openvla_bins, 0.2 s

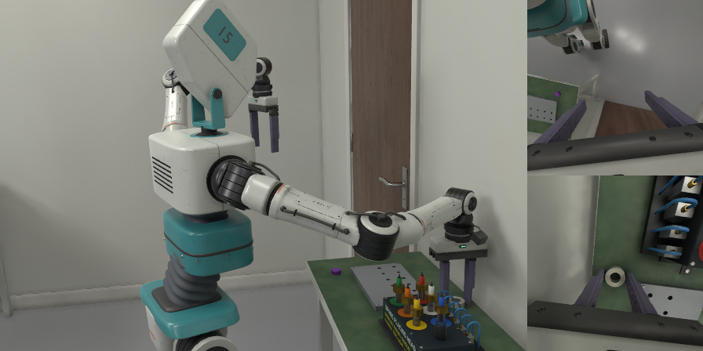R 487 314 1330, 5 97 23, -100 7 -7, 48. L 5 -99 1757, 5 97 23, -45 -18 87, 128. Base. Camera 652, -5 -97 -23

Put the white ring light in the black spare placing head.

128 128 128 128 128 128 69 128 128 128 128 128 128 255 128 128 128
